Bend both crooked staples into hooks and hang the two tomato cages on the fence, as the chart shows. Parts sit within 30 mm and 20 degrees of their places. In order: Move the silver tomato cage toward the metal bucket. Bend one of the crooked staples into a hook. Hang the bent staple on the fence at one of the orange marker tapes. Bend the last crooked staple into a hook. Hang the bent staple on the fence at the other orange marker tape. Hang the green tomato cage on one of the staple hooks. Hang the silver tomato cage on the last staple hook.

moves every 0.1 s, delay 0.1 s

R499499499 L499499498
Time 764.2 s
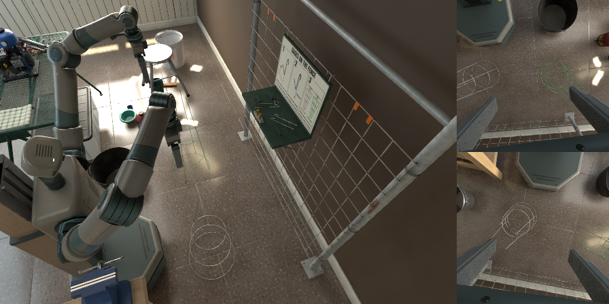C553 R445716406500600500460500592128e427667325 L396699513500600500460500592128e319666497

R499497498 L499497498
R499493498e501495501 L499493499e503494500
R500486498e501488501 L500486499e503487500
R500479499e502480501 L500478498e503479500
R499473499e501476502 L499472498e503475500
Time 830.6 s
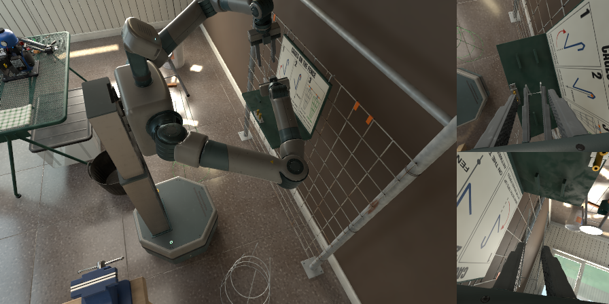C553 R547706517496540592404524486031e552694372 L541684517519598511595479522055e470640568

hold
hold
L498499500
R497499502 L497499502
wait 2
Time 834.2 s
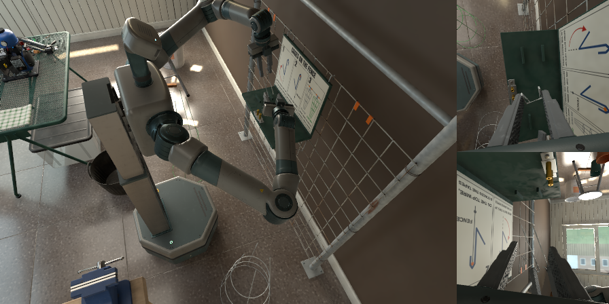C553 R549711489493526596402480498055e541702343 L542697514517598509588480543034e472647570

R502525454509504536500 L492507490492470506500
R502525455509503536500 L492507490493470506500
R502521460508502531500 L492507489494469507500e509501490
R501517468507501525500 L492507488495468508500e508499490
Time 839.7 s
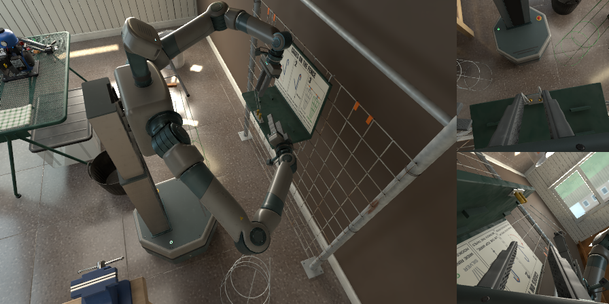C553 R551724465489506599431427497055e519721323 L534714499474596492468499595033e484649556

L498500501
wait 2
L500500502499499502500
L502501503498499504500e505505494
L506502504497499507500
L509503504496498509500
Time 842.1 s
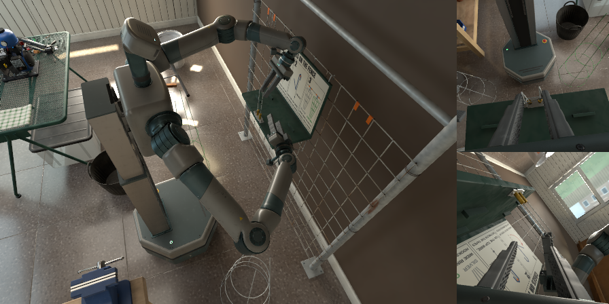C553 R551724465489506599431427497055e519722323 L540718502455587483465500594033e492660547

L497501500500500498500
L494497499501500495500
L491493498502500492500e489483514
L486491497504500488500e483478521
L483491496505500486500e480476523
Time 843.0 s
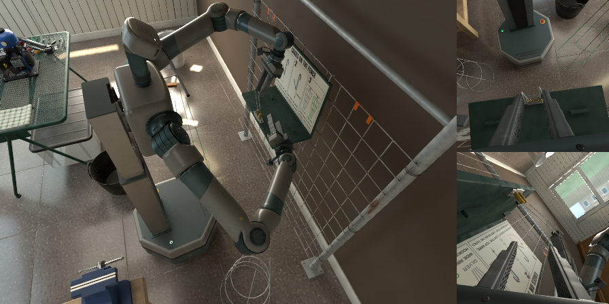C553 R551724465489506599431427497055e519721323 L535715500473596489465500594033e483650557

hold
hold
hold
L501500502498499503500
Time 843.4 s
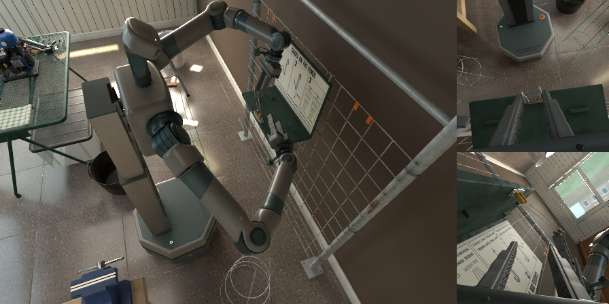C553 R551724465489506599431427497055e519721323 L534715500475596490465500594033e482649558

L505501503497499506500
L511503505496498511500
L515504507495497514500
L514504506495497513500
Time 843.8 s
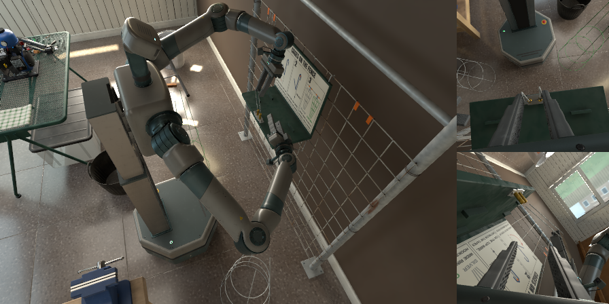C553 R551724465489506599431427497055e519721323 L536715500470594487464501593033e485652556

L510503505496498511500
L505503503
L501504502
L499507501
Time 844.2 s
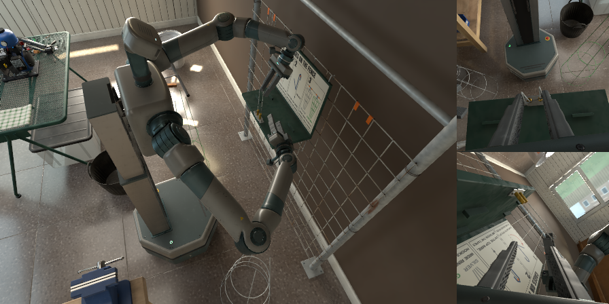C553 R551724465489506599431427497055e519721323 L540717502457588481461501592033e490658549

L498509501
L498510500
L498511500
L498512500
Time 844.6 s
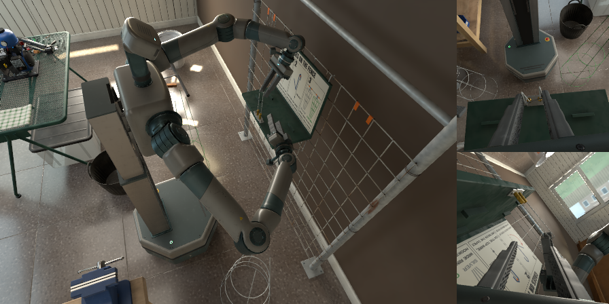C553 R551724465489506599431427497055e519721323 L541718502457588481461501592033e491659549

hold
hold
L498507500
L497502500
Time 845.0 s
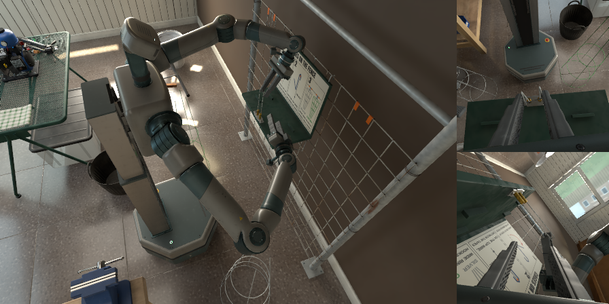C553 R551724465489506599431427497055e519722323 L541718502456588481461500592033e491659548

L494497499501500496500e493491508
L491493498502500492500
L486492497504500487500
L483491496505500485500
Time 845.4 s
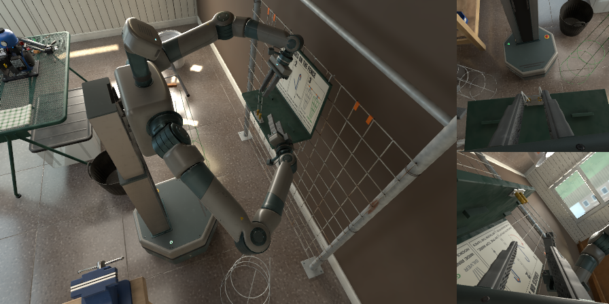C553 R551724466489506599431427497055e519722323 L539717502461590483461500592032e490657550

L484493496504500486490
L488495496503500489490
L493498498501500494490
L496499499501500497500
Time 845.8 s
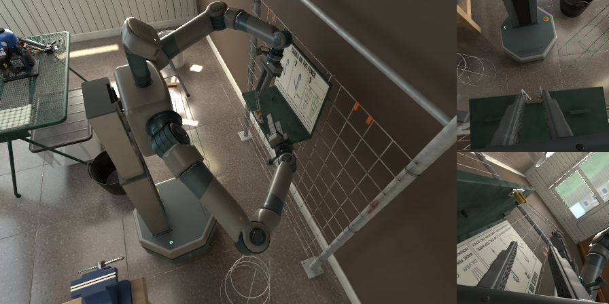C553 R551724465489506599431427497055e519721323 L535715500474596488461501592032e483650558

hold
hold
hold
hold
hold
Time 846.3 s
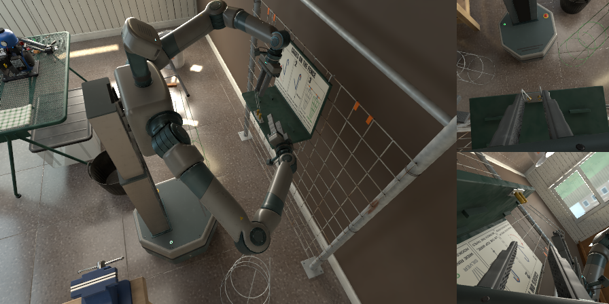C553 R551724465489506599431427497055e519721323 L534715500477597489461501592031e482649559

L502500501499500503500
L506501502498501506500
L512502502496502511500
L515503503495502514500
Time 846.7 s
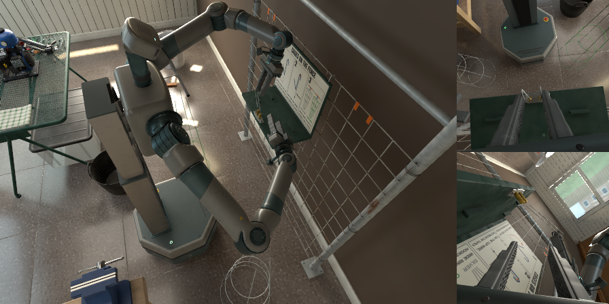C553 R551724465489506599431427497055e519721323 L536715500472595487462501592031e483650558

L514502502496502514500
L511502502497502511500
L505502501
L501504501
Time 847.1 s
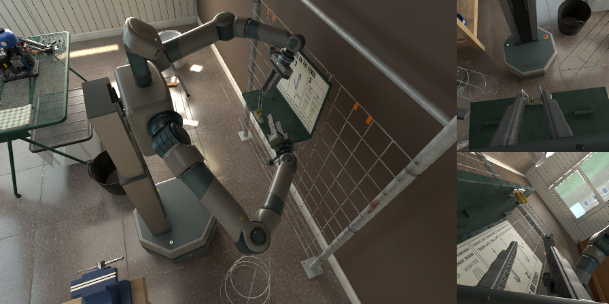C553 R551724465489506599431427497055e519721323 L541716501458589483464500593031e491657548

L498506501
L498509501500500500500e503506497
L498509501e503504497
L499507500
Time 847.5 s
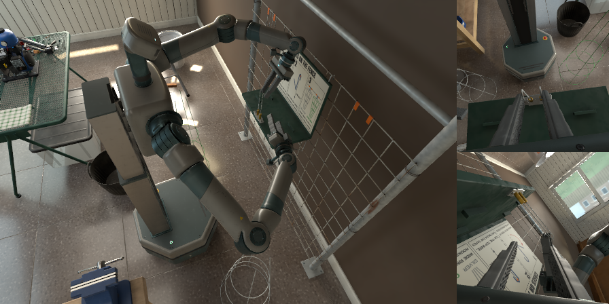C553 R551724466489506599431427497055e519721323 L541719501457589483464500593031e492659547

L499504500
hold
hold
hold
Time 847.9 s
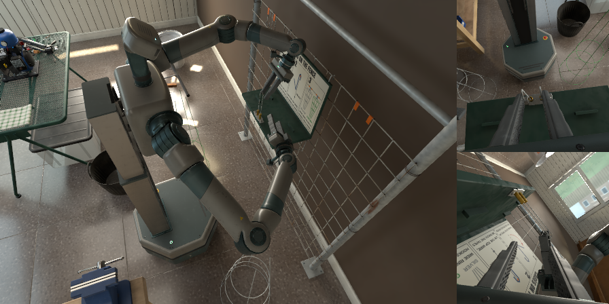C553 R551724465489506599431427497055e519721323 L541720501457588483464500593031e492659547

L498502501
L498505501
L498510501
L498513501
L498513500
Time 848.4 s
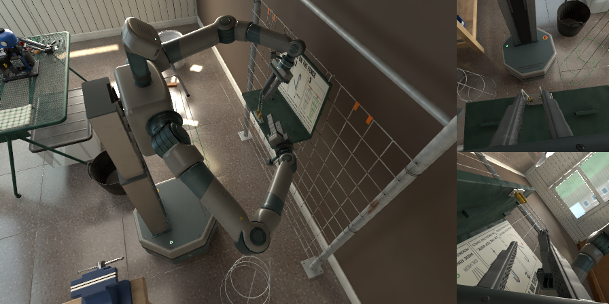C553 R551724465489506599431427497055e519721323 L541722501457588483464500593031e492660547

L498511500
L495507499501500497500
L491503498502500493500
L485500496504500488500
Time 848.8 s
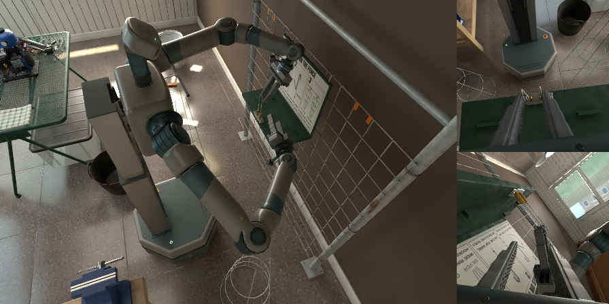C553 R551724465489506599431427497055e519721323 L541726501457589483464500593031e492662548

L481501495505500486500e481481525
L479502494506500484500e480478524
L477503493506500483500e480478522
L475504493506500482500
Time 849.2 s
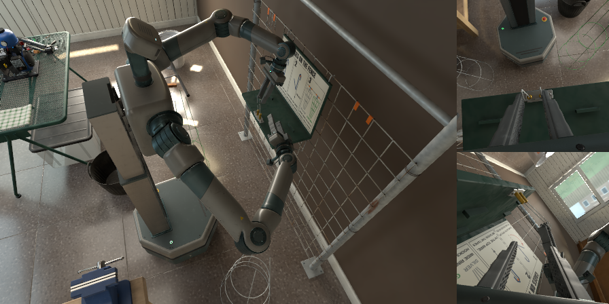C553 R552724466489506599431427497055e519721323 L538726500473596489464501593032e486655556

L475505493506500481500
L477507493506501482500
L478508494506501482500
L479509494506501482500
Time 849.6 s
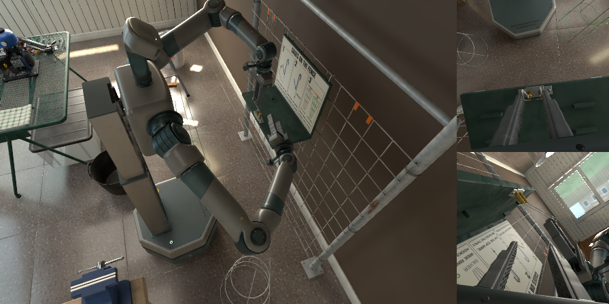C553 R551724465489506599431427496055e519721323 L533727498499600499463501593031e478647563

L479510494507501482500
L480512495507501482500e495485497
L480513495507501482500
L481514496507500482500
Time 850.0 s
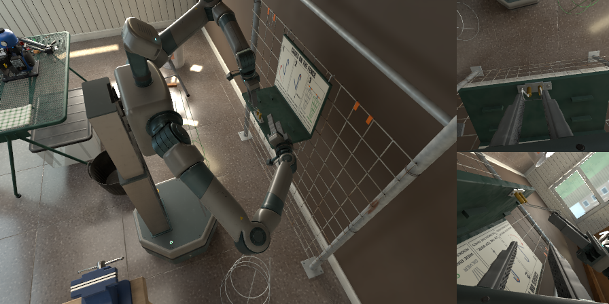C553 R551724465489506599431427497055e519721323 L530728497521597507464501593031e474640564

L482515496507500482500
L483516496507500482500
L484516497507500483500
L486515497506500486500
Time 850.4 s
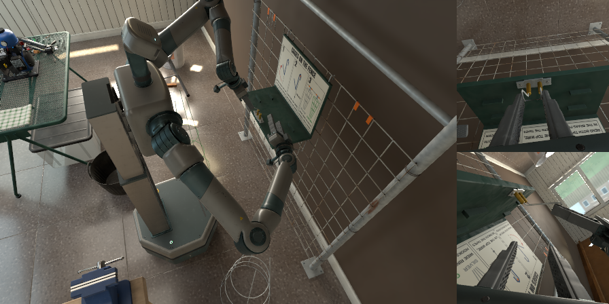C553 R551724465489506599431427496055e519721323 L526731495546587516464502593032e476638559

L488513498504501490514
L490510498e510508488
L494505499501500499500
hold
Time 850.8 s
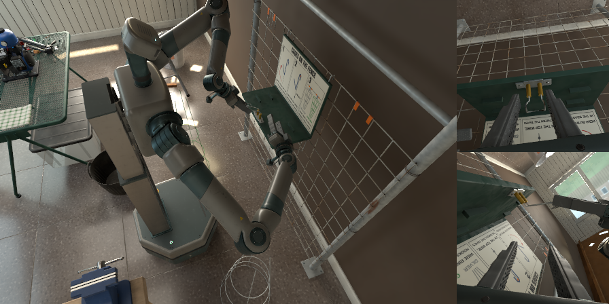C553 R551724465489506599431427496055e519722323 L522736494562576521465502594046e483642553

L498500500500500502500
L499501501498500507500
L499502501495500514500
L499502502492500523500
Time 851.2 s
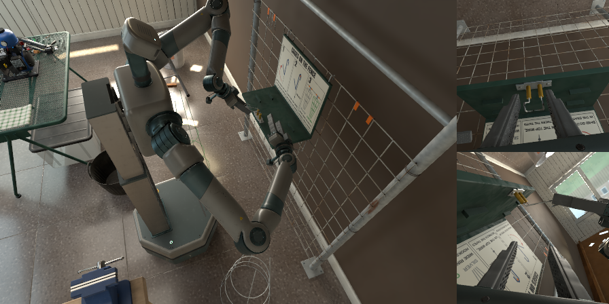C553 R551724465489506599431427497055e519721323 L522736494560577521465501594046e482641552

L498502501489500531500
L498501500487501536500
L498500498486501538500
L498499497485501539500
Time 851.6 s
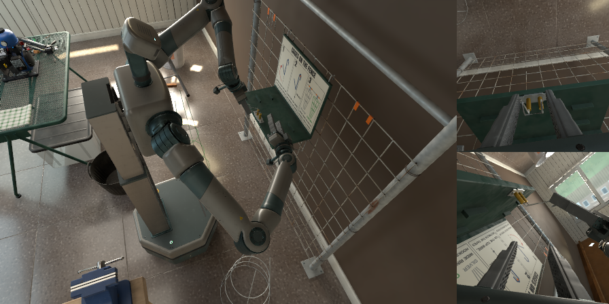C553 R551724466489506599431427497055e519721323 L522738495532594512464500593046e477640561

L497499498485500539500
L496497497485501539500
L496496498485501539500
L496494498486501539500
